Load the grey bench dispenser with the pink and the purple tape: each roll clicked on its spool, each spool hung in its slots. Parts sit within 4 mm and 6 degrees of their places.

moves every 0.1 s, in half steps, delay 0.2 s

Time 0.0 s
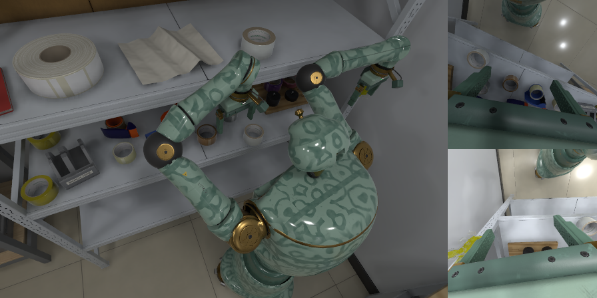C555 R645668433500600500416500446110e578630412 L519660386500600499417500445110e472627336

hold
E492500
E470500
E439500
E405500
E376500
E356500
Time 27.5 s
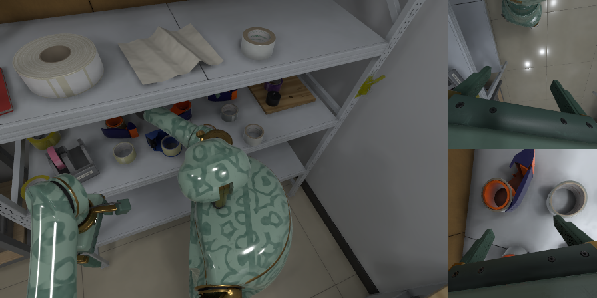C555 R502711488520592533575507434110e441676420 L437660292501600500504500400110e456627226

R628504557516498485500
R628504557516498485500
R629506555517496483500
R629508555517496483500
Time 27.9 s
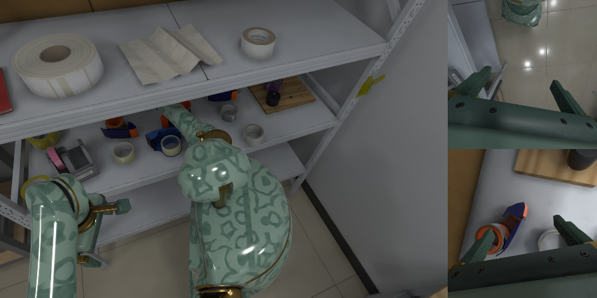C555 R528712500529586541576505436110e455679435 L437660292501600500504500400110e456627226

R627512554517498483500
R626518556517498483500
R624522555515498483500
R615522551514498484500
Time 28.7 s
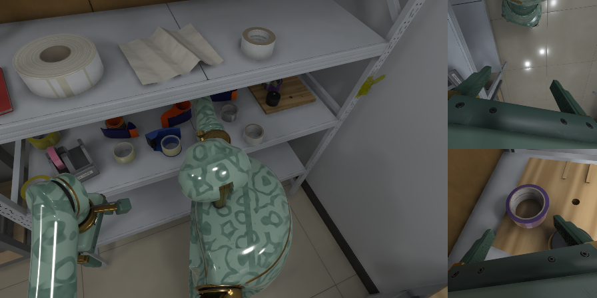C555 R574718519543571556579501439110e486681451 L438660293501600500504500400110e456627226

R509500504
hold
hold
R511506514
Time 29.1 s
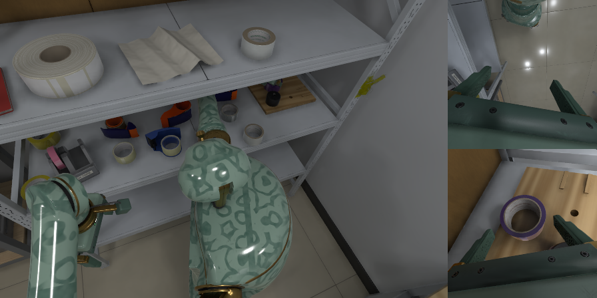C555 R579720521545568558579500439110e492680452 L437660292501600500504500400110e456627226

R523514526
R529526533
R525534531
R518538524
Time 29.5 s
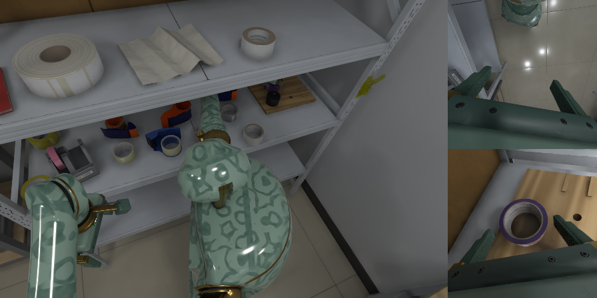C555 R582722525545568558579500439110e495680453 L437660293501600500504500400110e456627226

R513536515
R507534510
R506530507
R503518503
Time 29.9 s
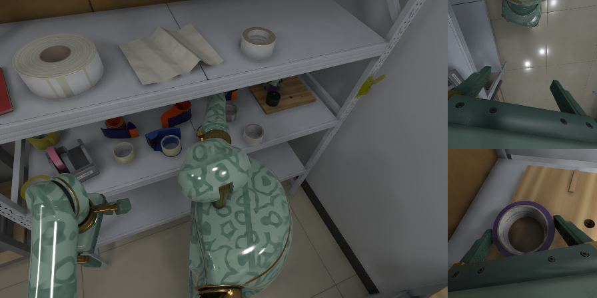C555 R586730529545568557579500439110e504679453 L437660293501600500504500400110e456627226

hold
hold
R500498500500500500460
R500498500500500500460
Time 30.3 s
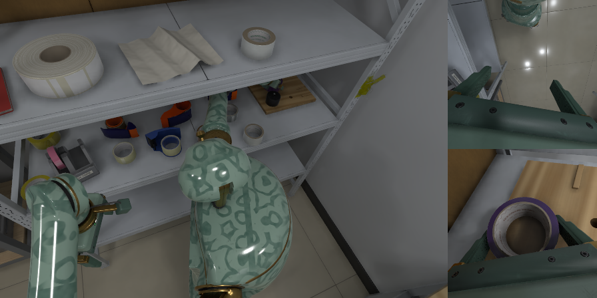C555 R586733530545568557579500439110e506680453 L437660292501600500504500400110e456627226

R500498500500500500460
R500498500500500500490
R500498500502500501490
R501498498502500501490
hold
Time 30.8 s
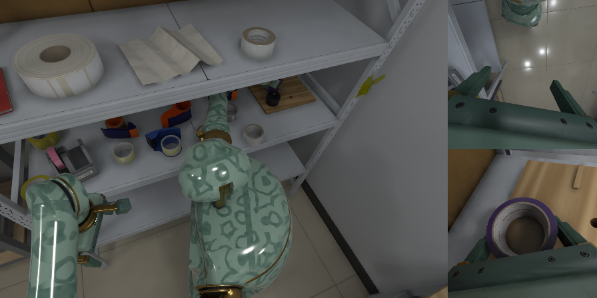C555 R586733530545568557579500439100e506680453 L437660293501600500504500400110e456627226

hold
hold
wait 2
R502484501
R503464499
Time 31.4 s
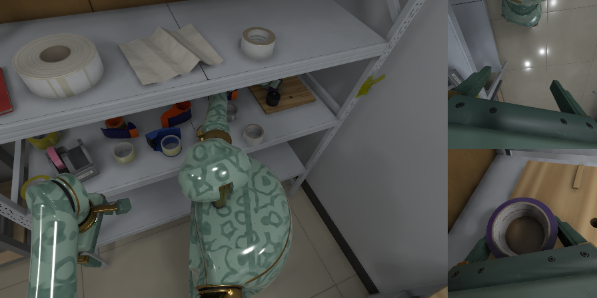C555 R586733530545568558579500439100e506680453 L437660293501600500504500400110e456627226

R502440496
R500426491
R498428466498504499500
R495442438498506499500
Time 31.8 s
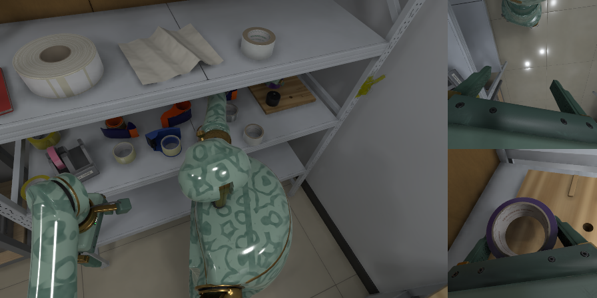C555 R586724530545568558579500439100e505679453 L437660293501600500504500400110e456627226

R492468417500508500500
R491490405500510500500
R490502407500510500500
R492506413498510499500
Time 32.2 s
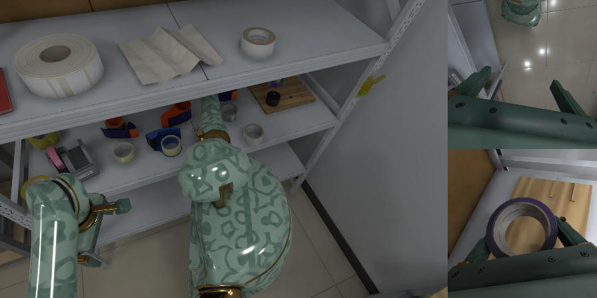C555 R584714517547568556576500436100e495680453 L437660293501600500504500400110e456627226

R494506433497508501500
R497506454
R501504474
hold
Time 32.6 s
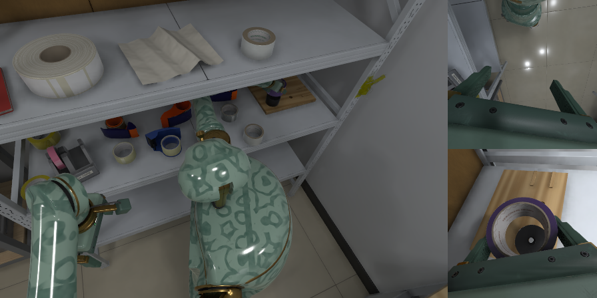C555 R583715501550568553573500431100e486681451 L437660292501600500504500400110e456627226

hold
hold
hold
R499512497
R500526496502500501500
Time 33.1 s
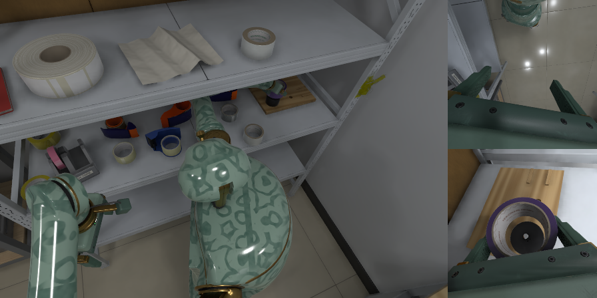C555 R583715499550568553572500431100e485681450 L437660293501600500504500400110e456627226

R499534497
R501534498
R500538500
R498542499
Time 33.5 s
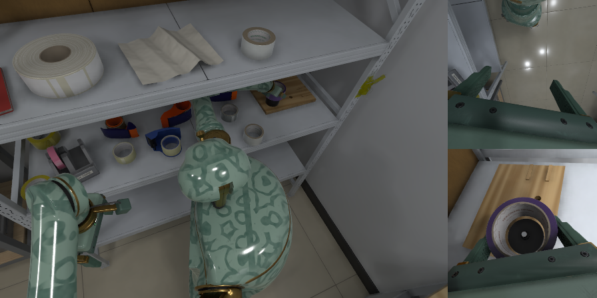C555 R583720499550568553572501431100e485682450 L437660293501600500504500400110e456627226

R498544499
R499542497
R501532498499500502500
R500522500
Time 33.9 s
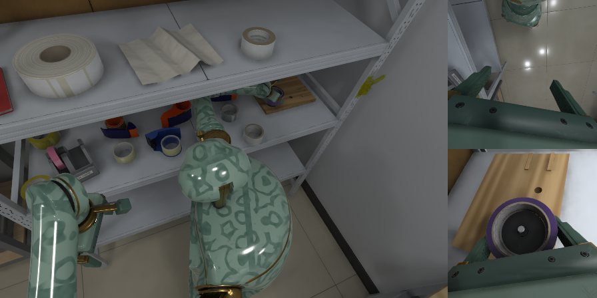C555 R583729499550568553572501431100e485682451 L437660293501600500504500400110e456627226

R498518499
R498524499498500504500
R498528499
R498532499
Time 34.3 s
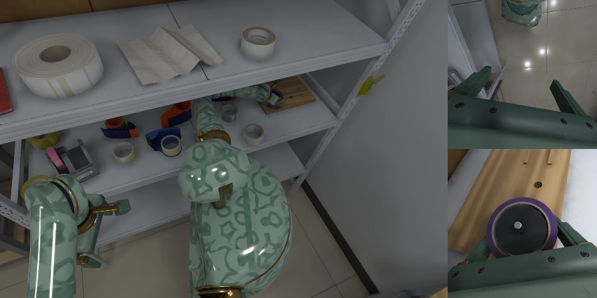C555 R583732499551568553572500431100e486682451 L437660292501600500504500400110e456627226

hold
hold
R499510502
R497486501
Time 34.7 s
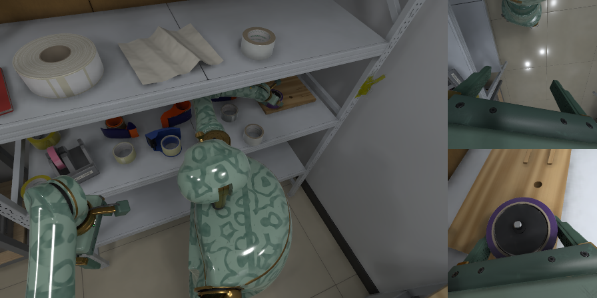C555 R583733499551567553573500431100e486682451 L437660292501600500504500400110e456627226

R494446499497500507500
R480410491497500505500
R440418472493500510500
R398446459490500517500
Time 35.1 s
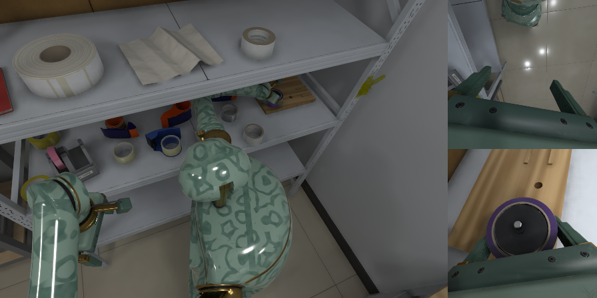C555 R582729499549570552573501431100e485682451 L438660293501600500504500400110e456627226

R376468454488500521500
R372476452488498521500
R371480451485498522500
R371482451485498522500
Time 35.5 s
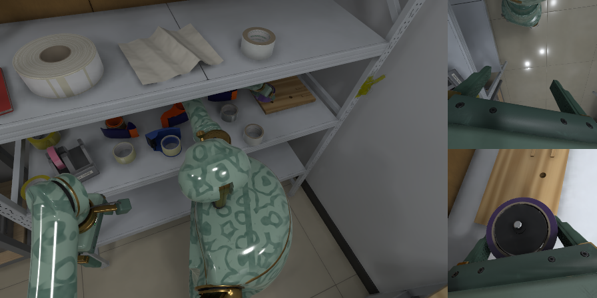C555 R564717492541577548572504431100e471682446 L437660293501600500504500400110e456627226

R369486450485500522500
R371490451485500522500
R369492450485498522500
R368492448485498522500
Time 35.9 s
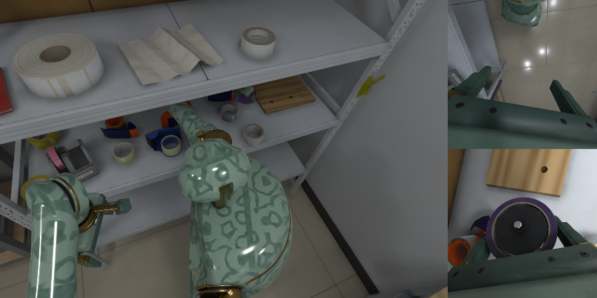C555 R537714482529587541572508431100e454679435 L437660293501600500504500400110e456627226

R368492448484500521500
R369492450484500521500
R369492450485498522500
R368492448485498524500
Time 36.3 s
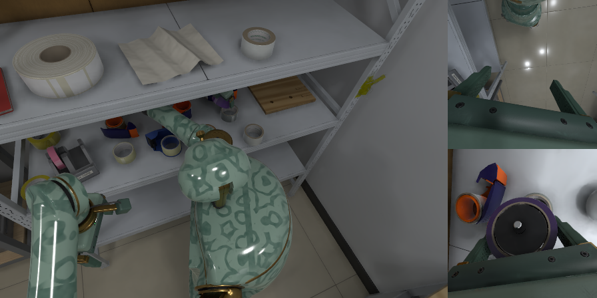C555 R510713471515594531571512431100e440674418 L437660293501600500504500400110e456627226

R368490448485500524500
R369490450484500521500
R369492450484498521500
R369492450485498522500
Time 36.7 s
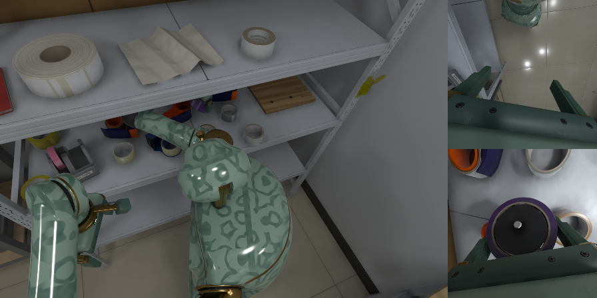C555 R483712461500598521569515430100e431668400 L437660293501600500504500400110e456627226

R369492450485500522500
R368490448485500522500
R368490448485498522500
R369490450485498522500
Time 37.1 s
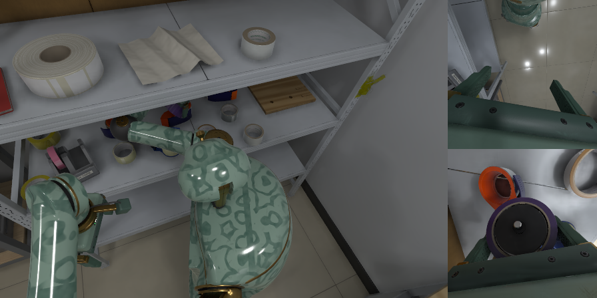C555 R456711451486598511567517428100e427666383 L437660293501600500504500400110e456627226

R367492449485500522500
R369490450485500522500
R368490448485498524500
R368490448485498524500
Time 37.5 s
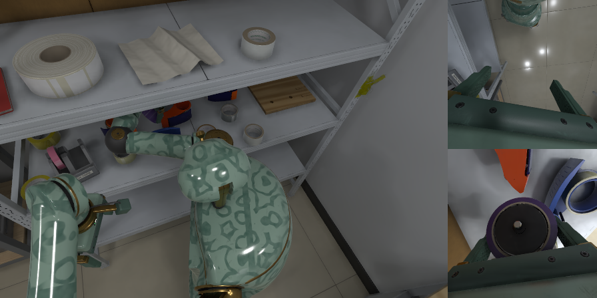C555 R429710441472596501565519427100e427667370 L437660293501600500504500400110e456627226

R370492442485500522500
R373492437484500521500
R376492429483498523500
R381494425483498523500
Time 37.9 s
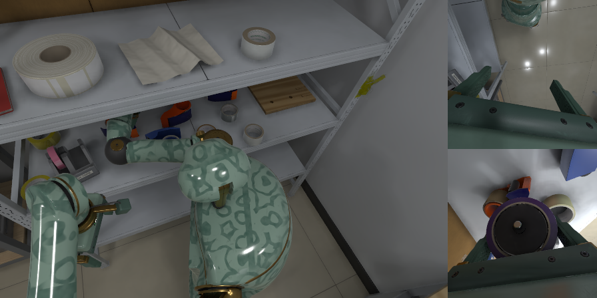C555 R402709430458590490562521425100e427673364 L437660293501600500504500400110e456627226

R383496419483500523500
R388494417484500521500
R396494419484498519500
R408494427487498518500
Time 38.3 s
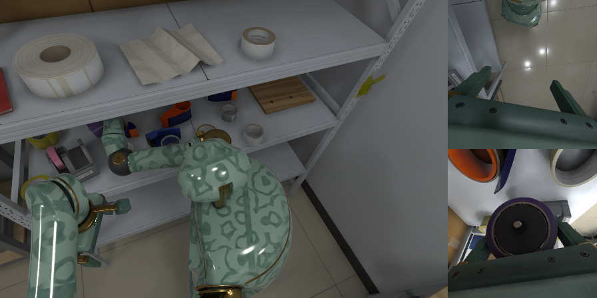C555 R377708415446582480560521423100e428684360 L437660292501600500504500400110e456627226

R429494443488498516500
R453494463492500512500
R476496480
hold
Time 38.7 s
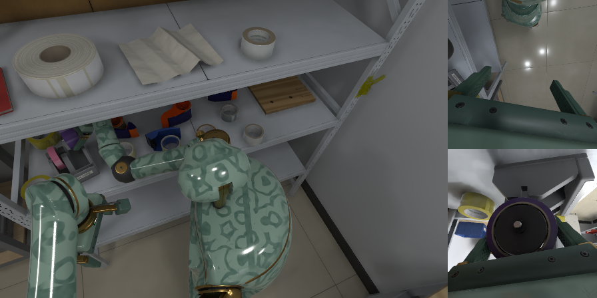C555 R358708401438573472559520422100e429690358 L437660292501600500504500400110e456627226

R501496498499500502500
hold
R503500499
R503514499501500498500
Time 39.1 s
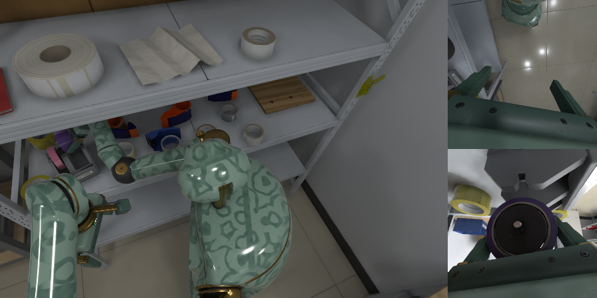C555 R355708398436571471558520421100e429690357 L437660292501600500504500400110e456627226

R502532496502500496500
R501546498
R501552498
R503548499
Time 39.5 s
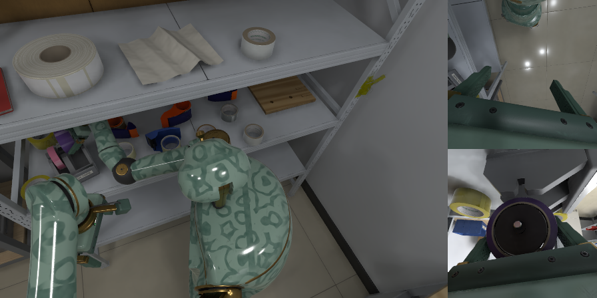C555 R355712398437572471558520421100e430692356 L437660292501600500504500400110e456627226

R503536499502500501500
R502528501
R502524501
R502522501
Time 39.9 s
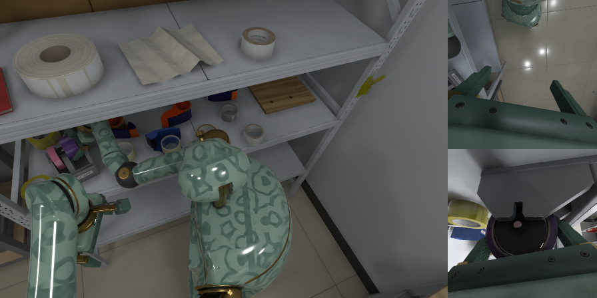C555 R355721398437572471558520421100e431696356 L437660293501600500504500400110e456627226

R502522501
R502512501
hold
hold
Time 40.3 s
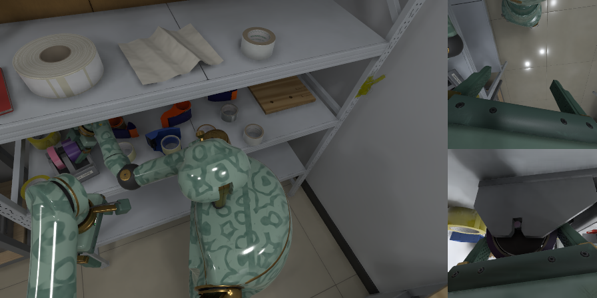C555 R355726398437572471558520421100e432699355 L437660292501600500504500400110e456627226

hold
R502502501501500498510
R502500501
hold
hold
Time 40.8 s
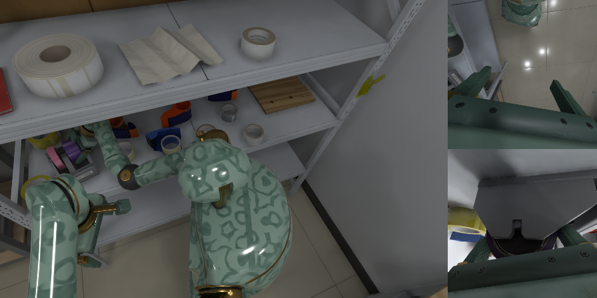C555 R355727398436572472558521421110e432699355 L437660292501600500504500400110e456627226

hold
hold
hold
R502478501
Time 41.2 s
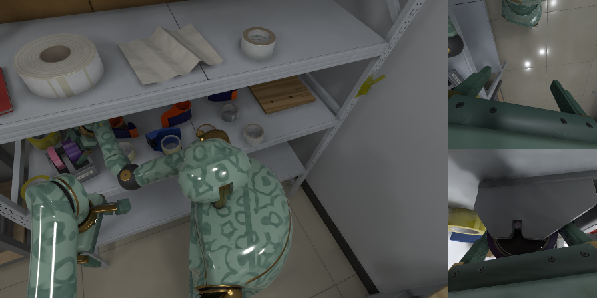C555 R355727398437572472558520421110e432699355 L437660292501600500504500400110e456627226

R504456500
R507428494
R511416485
R518424462e504490478
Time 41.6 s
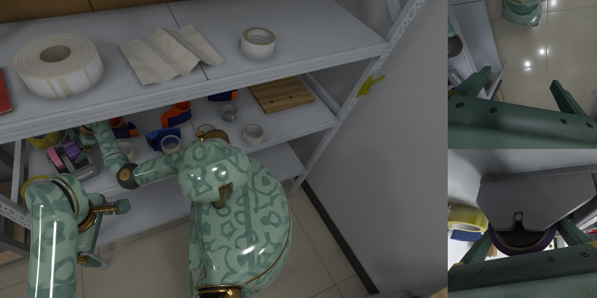C555 R355722398437572472558521421110e431697355 L437660292501600500504500400110e456627226

R524444438e514524469
R523470436e517538473
R517484448e514530480
R510494474e508520493
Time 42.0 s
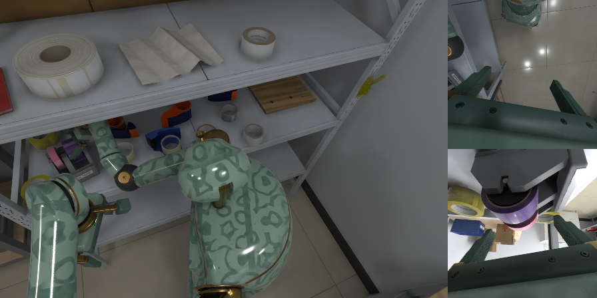C555 R358708391437572472558521421110e432695351 L437660292501600500504500400110e456627226

R504498491498500499500
hold
hold
hold
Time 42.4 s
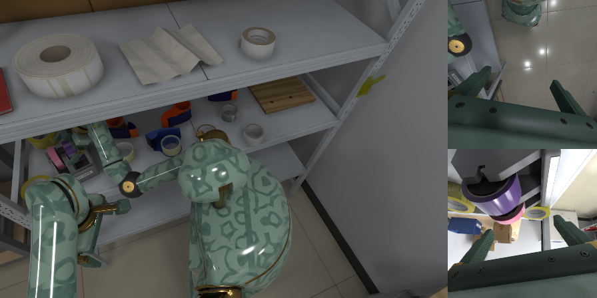C555 R361705384437572472558521421110e434699348 L437660292501600500504500400110e456627226

hold
hold
hold
hold
